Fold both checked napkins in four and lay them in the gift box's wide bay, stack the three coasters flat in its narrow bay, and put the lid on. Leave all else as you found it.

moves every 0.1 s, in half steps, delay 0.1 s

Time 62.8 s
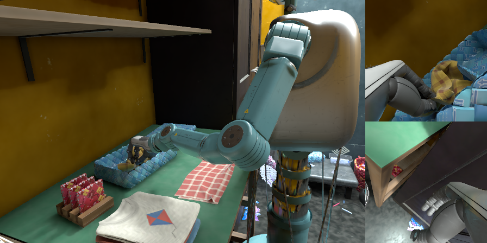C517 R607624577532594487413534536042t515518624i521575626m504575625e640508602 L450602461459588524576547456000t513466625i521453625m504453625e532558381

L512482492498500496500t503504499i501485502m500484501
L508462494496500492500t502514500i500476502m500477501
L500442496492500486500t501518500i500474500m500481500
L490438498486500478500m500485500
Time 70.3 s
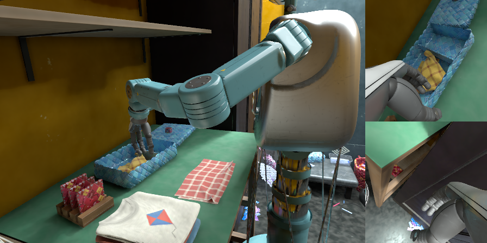C517 R607624577532594487413534536042t515518624i521575626m504575625e640508602 L459587445527595481568468434043t515482625i521424625m504425625e506531384

L426504499490468498500
L450504497492478500500
L474502498
L492500500498496502500
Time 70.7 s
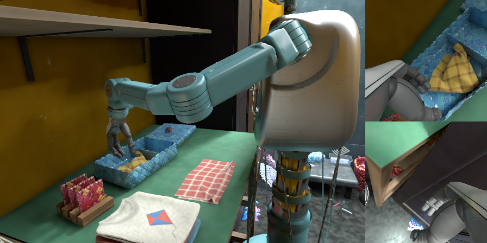C517 R607624577532594487413534536042t515518624i521575626m504575625e640508602 L445587445533593482580463452043t515482625i521424625m504425625e502531393

hold
hold
hold
L500500502 B500502500
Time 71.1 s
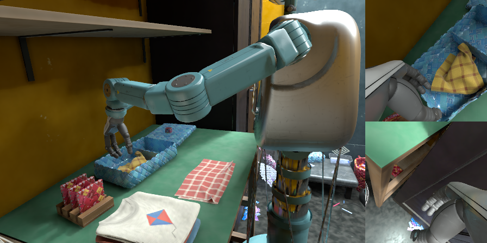C517 R607624577532594487413534536042t515518624i521575626m504575625e640508602 L445587445532593482580463453043t515482625i521424625m504425625e502531393

L502500508 B499504500
L506500512 B499506500
L508500516 B500509500
L510500522 B501511500
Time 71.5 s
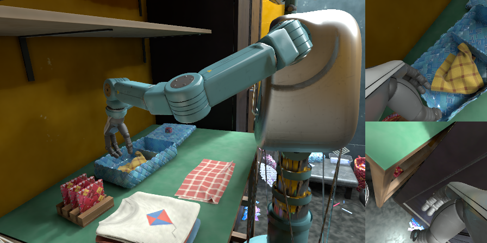C517 R606624575532594487413534536042t515518624i521575626m504575625e639508600 L445587445532593482580463453043t515482625i521424625m504425625e501532391

L508502524 B500513500
L510502526e494496510 B500514500
L512500528e494496512 B500515500
L512498528 B500515500
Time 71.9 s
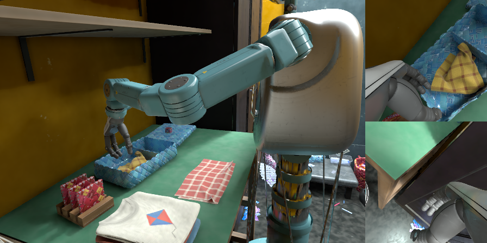C517 R604624569532594487413534536042t515518624i521575626m504575625e637508594 L445587445532593482580463453043t515482625i521424625m504425625e497532388

L512500528 B500514500
L512500526 B500513500
L510500524 B500512500
L510500520 B500511500
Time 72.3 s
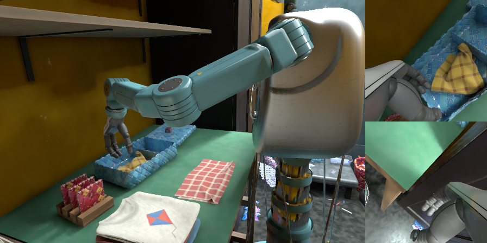C517 R602624564532594487413534536042t515518624i521575626m504575625e635508589 L445587445532593482580463453043t515482625i521424625m504425625e494532386

L508500516 B500509500
L506500512 B500506500
B500503500
hold
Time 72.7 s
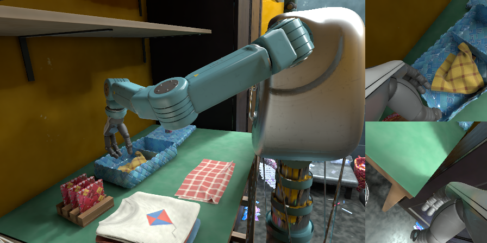C517 R601624561532594487413534536042t515518624i521575626m504575625e634508586 L445587444532593482580463453043t515482625i521424625m504425625e493533384

L500500502
hold
hold
hold
L496508508508524504500t500499500i500501500m500501500
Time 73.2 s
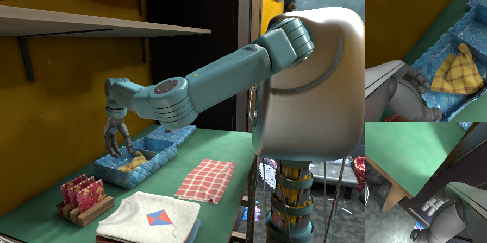C517 R601624561532594487413534536042t515518624i521575626m504575625e634508586 L445587445532593482580463453043t515482625i521424625m504425625e493533385

L494518516516548508500
L492522516520558510500
L490522516520558510500
L490522516520560510500
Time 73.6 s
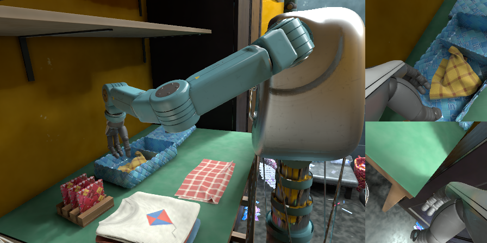C517 R601624561532594487413534536042t515518624i521575626m504575625e634508586 L443591448521596483562474426041t515481625i521425625m504425625e494535384

L490522518520560512500
L492522518520560512500
L492522516520558510500
L490522516520558510500
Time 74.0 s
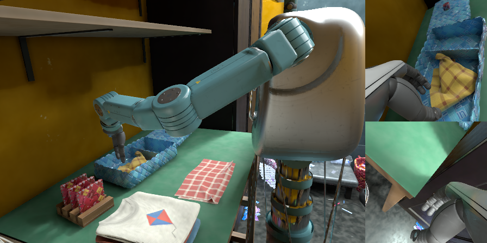C517 R601624561532594487413534536042t515518624i521575626m504575625e634508586 L440595452507599491526490404041t515481625i521425625m504425625e495539388

L490522516518556510500
L494514510512536508500
L498504504504514504500
hold
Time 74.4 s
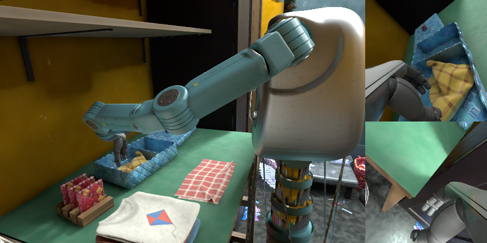C517 R601624561532594487413534536042t515518624i521575626m504575625e634508586 L438599455500600501495501400041t515481625i521425625m504425625e494540395

hold
L506506530500498500500
L511510560500496500500
L513512572498496500500
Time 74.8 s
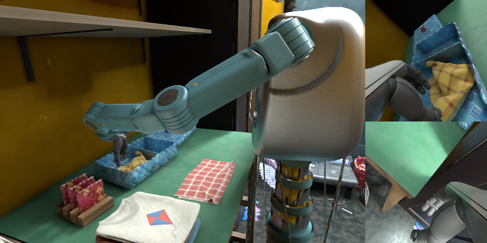C517 R601623561532594487413534536042t515518624i521575626m504575625e634508586 L439600459500600501495501400041t515481625i521425625m504425625e494540399

L511510564498496500500
L507506540
hold
hold
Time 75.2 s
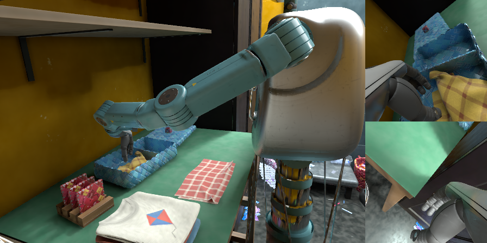C517 R601624561532594487413534536042t515518624i521575626m504575625e634508586 L441601470500600500497500400041t515481625i521425625m504425625e494541405

hold
L500518500
L500536500
L500540500
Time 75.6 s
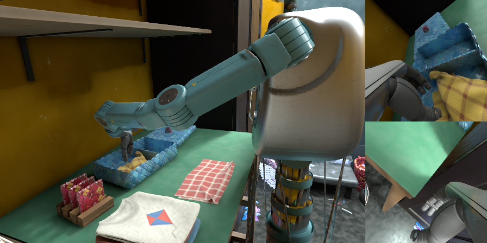C517 R601624561532594487413534536042t515518624i521575626m504575625e634508586 L441604470500600500497500400041t515481625i521425625m504425625e494542407

L500534500
L500530500
L500526500
L500516500
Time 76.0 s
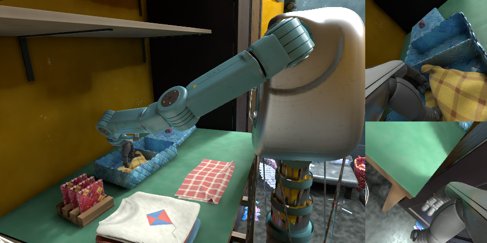C517 R601624561532594487413534536042t515518624i521575626m504575625e634508586 L441611470500600500497500400041t515481625i521425625m504425625e495543411

Lt500499499
L500510498
hold
L502508498502500500500t499499500
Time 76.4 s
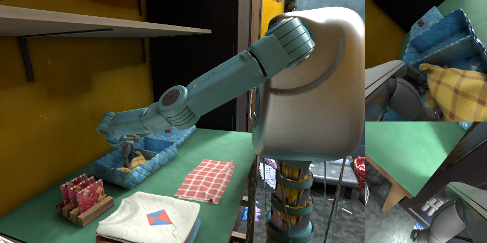C517 R601624561532594487413534536042t515518624i521575626m504575625e634508586 L441611470500600500498500400041t516481624i521425625m504425625e495542412

hold
Lt499498500
Li500503500m500503500
Lt500496500i500505500m500505500
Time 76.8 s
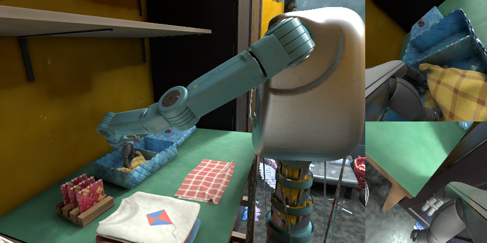C517 R601624561532594487413534536042t515518624i521575626m504575625e634508586 L441611470500600501498501400040t515481624i521426625m504426625e495543411

Li500505500m500505500
Li500505500m500505500
Lt500496500i500505500m500505500
Li500505500m500505500
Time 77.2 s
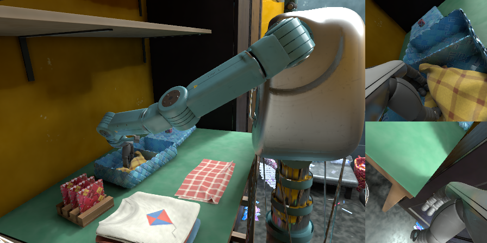C517 R601624561532594487413534536042t515518624i521575626m504575625e634508586 L441611470500600501498501400033t515480624i521432626m504433625e495543411

Lt500496500i500506500m500505500
Lt500495500i500506500m500505500
Li500506500m500505500
Lt500495500i500506500m500505500
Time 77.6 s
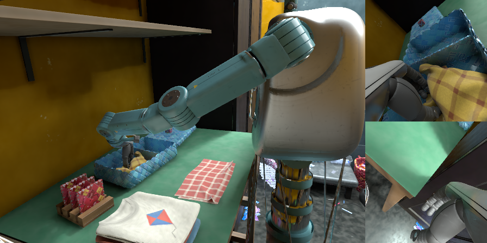C517 R601624561532594487413534536042t515518624i521575626m504575625e634508586 L441611470500600501498501400025t515478624i521438626m504439626e495543411

Lt500494500i500506500m500505500
Lt500494500i500507500m500506500
Lt500494500i500507500m500506500
Lt500493500i500507499m500506500
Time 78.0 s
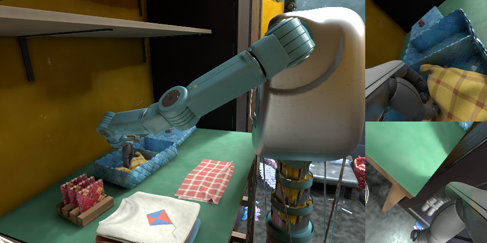C517 R601624561532594487413534536042t515518624i521575626m504575625e634508586 L441611470500600501498501400014t515474625i521445626m504445626e495543411

Lt501493500i500508498m500506500
Lt501497500m500506500
Lt501494499i500503499m500502499
Lt501490498i499505498m500502498
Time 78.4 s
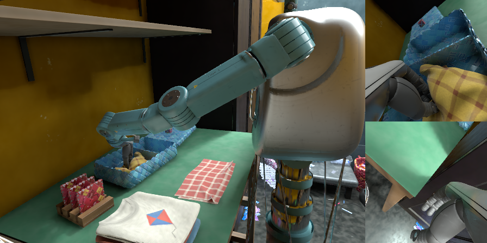C517 R601624561532594487413534536042t515518624i521575626m504575625e634508586 L441611469499600501498501400005t514471625i521452625m504452626e495543411

Lt502487497i499507498m500502498
L502508500
hold
Lt502490498i499505498m500503500
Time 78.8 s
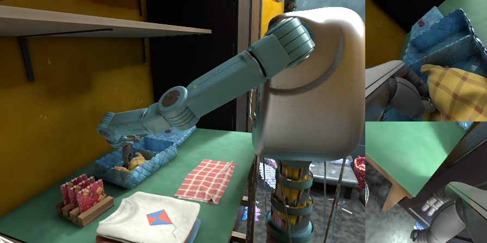C517 R601624561532594487413534536042t515518624i521575626m504575625e634508586 L441611470500600501498501400000t514467624i521454624m504453624e495543411

L502506500
L502498500
L502488500t502489497m501503499
L502474498
L500468498e492488476
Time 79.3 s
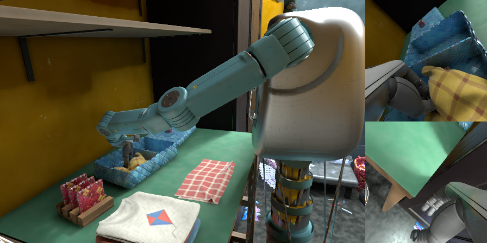C517 R601624561532594487413534536042t515518624i521575626m504575625e634508586 L441609470500600501498501400000t514466624i521453624m504454625e495543409

L500478500
hold
hold
hold
hold
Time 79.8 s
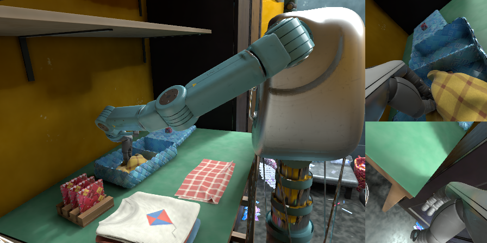C517 R601624561532594487413534536042t515518624i521575626m504575625e634508586 L441606469500600501498501400000t514466624i521453624m505454625e494541407

L500476500
L500450500
L500436498
L500434500
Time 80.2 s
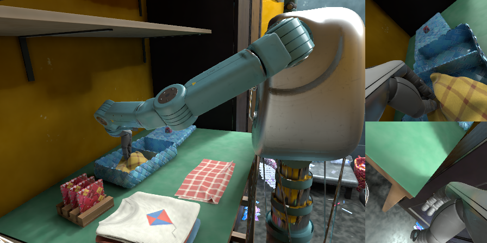C517 R601624561532594487413534536042t515518624i521575626m504575625e634508586 L441597469500600501498501400000t514466624i521453624m505454625e493539402

L500432502
L502432502502500498500
L504426504514498500500
L506422506526496500500
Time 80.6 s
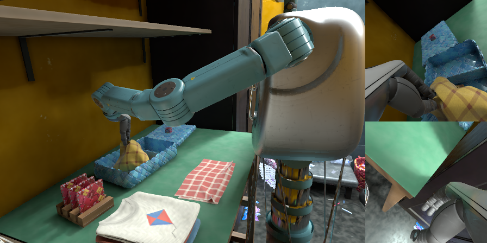C517 R601624561532594487413534536042t515518624i521575626m504575625e634508586 L441582470499600505498505400000t514466624i521453624m505454625e492535398

L508418508536494498500
L510416510542494499500e511504452
L512414512544494501500
L512414512544494501500
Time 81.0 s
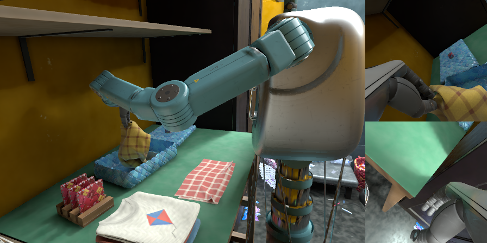C517 R601624561532594487413534536042t515518624i521575626m504575625e634508586 L443564473498595532502532405000t514466624i521453624m505454625e494536388

L512418514544496501500
L514420516544496501500
L524424526542494501500
L532430534538492501500
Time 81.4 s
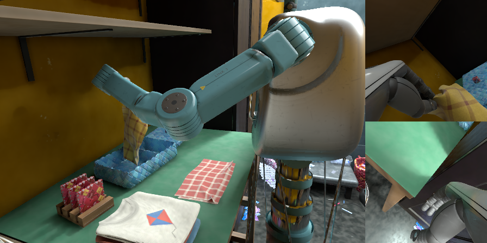C517 R601624561532594487413534536042t515518624i521575626m504575625e634508586 L447546478495580560505560420000t514466624i521453624m505454625e498541383

L541442545532492502500
L547452553526492502500e512520500
L553456557524492502500e508514504
L551460557522490502500
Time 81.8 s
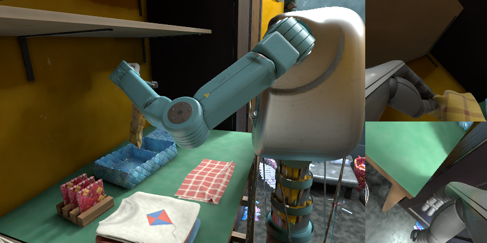C517 R601624561532594487413534536042t515518624i521575626m504575625e634508586 L456535489490566574509575434000t514466624i521453624m505454625e500545383

L545466549520492502500
L535474538516494502500
L520484522
L508494508504500500500
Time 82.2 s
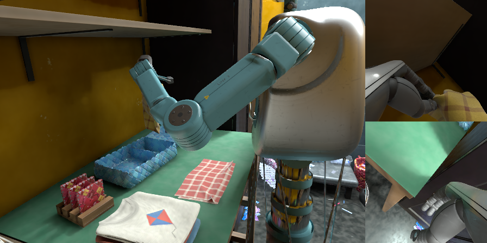C517 R601624561532594487413534536042t515518624i521575626m504575625e634508586 L463528498485558580511582443000t514466624i521453624m505454625e500547386

L500500500
hold
hold
hold
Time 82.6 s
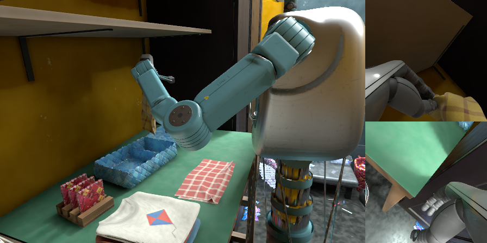C517 R601624561532594487413534536042t515518624i521575626m504575625e634508586 L463528498485557581510582444000t514466624i521453624m505454625e501547386

hold
hold
hold
hold
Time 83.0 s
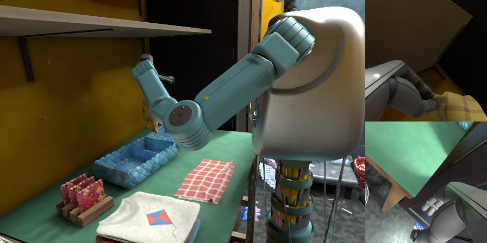C517 R601624561532594487413534536042t515518624i521575626m504575625e634508586 L463528498485557581510582444000t514466624i521453624m505454625e501547386

hold
hold
hold
hold
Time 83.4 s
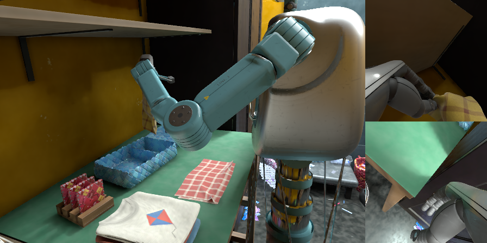C517 R601624561532594487413534536042t515518624i521575626m504575625e634508586 L463528498485557581510582444000t514466624i521453624m505454625e501547386

hold
hold
hold
hold
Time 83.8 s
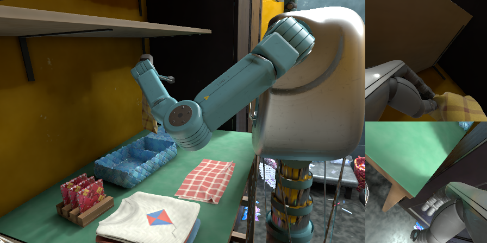C517 R601624561532594487413534536042t515518624i521575626m504575625e634508586 L463528498485557581510582444000t514466624i521453624m505454625e501547386

B494498500
B482494500
B468489500
B456485500
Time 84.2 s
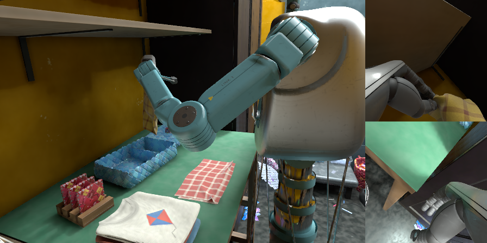C517 R608624561532594487413535536042t515518624i521575626m504575625e641508586 L470529497486557581511582444000t514466624i521453624m505454625e508547385

B450484500
B451484500
B459486500
B471490500
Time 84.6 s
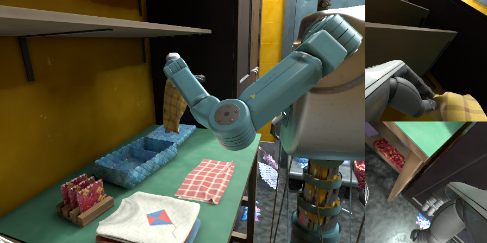C517 R630623559531594487413534536042t515518624i521575626m504575625e663508585 L493528496485557581510582444000t514466624i521453624m505454625e530547384

B486496500
hold
hold
L498500500
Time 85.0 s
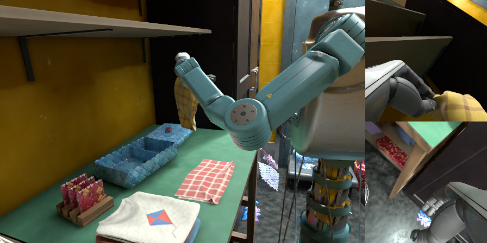C517 R633624559532594487413534536042t515518624i521575626m504575625e666508584 L496529495485557581511582444000t514466624i521453624m505454625e534547383

hold
hold
hold
hold
